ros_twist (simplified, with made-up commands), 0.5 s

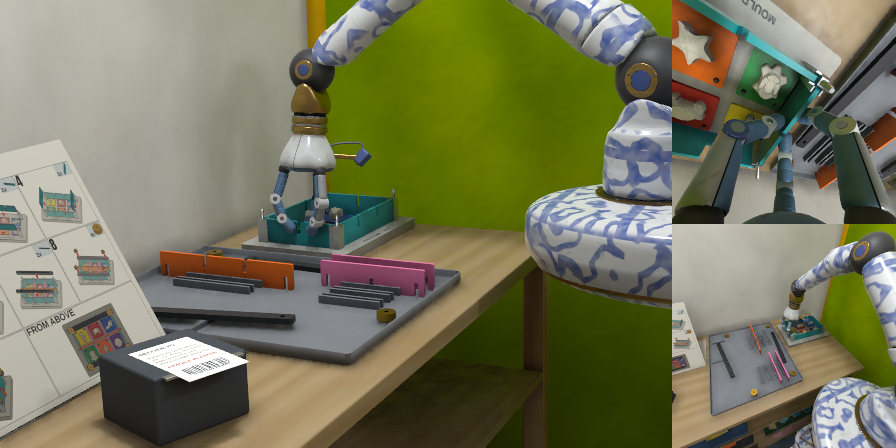R 609 32 853, 2 15 -99, 3 99 16, 19, tips 0 -8 145, 19 13 147, -19 13 147. Base. Camera -255 1605 1286, 44 -87 -24, -89 -45 -4

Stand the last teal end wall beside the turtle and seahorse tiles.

twist: {linear: {x: 0.000, y: 0.000, z: 0.000}, angular: {x: 0.00, y: 0.00, z: 0.00}}
gripper: {position: 0.030}
thumb: {thumb_x: 0.000, thumb_y: -0.024, thumb_z: 0.001}
index: {index_x: 0.000, index_y: -0.001, index_z: -0.002}
middle: {middle_x: -0.003, middle_y: -0.001, middle_z: -0.002}
cmd_vel: {linear: {x: 0.000, y: 0.000}, angular: {z: 0.000}}
